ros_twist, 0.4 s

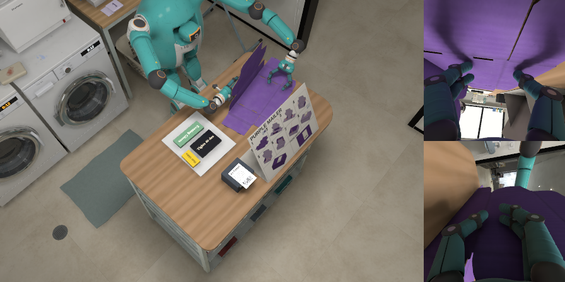R 517 11 986, -9 99 -10, 7 11 99, 19, tips 0 -20 146, 12 16 147, -12 16 147. L 635 199 901, 8 -65 -76, 97 22 -9, 70, tips 0 42 144, 12 -45 146, -12 -44 146. Base. Camera 1353 -907 2575, -37 31 -87, 69 72 -4

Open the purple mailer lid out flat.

right_twist: {linear: {x: -0.113, y: -0.035, z: -0.029}, angular: {x: 0.43, y: -1.06, z: 0.12}}
right_gripper: {position: 0.038}
right_thumb: {thumb_x: 0.000, thumb_y: 0.000, thumb_z: 0.000}
right_index: {index_x: 0.000, index_y: 0.004, index_z: 0.000}
right_middle: {middle_x: 0.000, middle_y: 0.016, middle_z: -0.003}
left_twist: {linear: {x: 0.000, y: 0.000, z: 0.000}, angular: {x: 0.00, y: 0.00, z: 0.00}}
left_gripper: {position: 0.073}
left_thumb: {thumb_x: 0.000, thumb_y: 0.000, thumb_z: 0.000}
left_index: {index_x: 0.000, index_y: 0.000, index_z: 0.000}
left_middle: {middle_x: 0.000, middle_y: 0.000, middle_z: 0.000}
cmd_vel: {linear: {x: 0.000, y: 0.000}, angular: {z: 0.000}}
